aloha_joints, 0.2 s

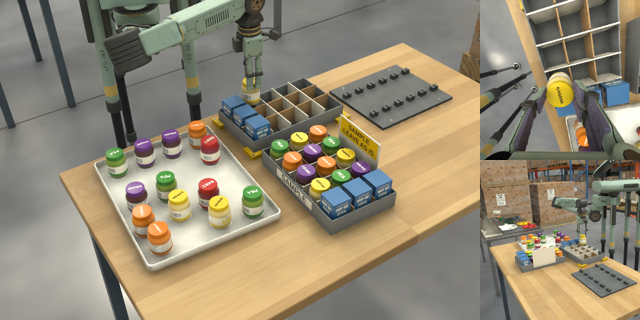R joints 7 110 -71 126 -63 92 23, 395 310 140, 0 0 -100, 98 17 0, 46. Torso joints 604. Base. Camera 1828 131 1009, -77 7 -63, 13 99 -4
[0.128, 1.914, -1.247, 2.201, -1.105, 1.611, 0.395, 0.38, 0.604, 0.000, 0.000, 0.000]

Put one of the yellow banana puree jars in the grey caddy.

[0.123, 1.908, -1.267, 2.209, -1.121, 1.598, 0.400, 0.31, 0.604, 0.000, 0.000, 0.000]
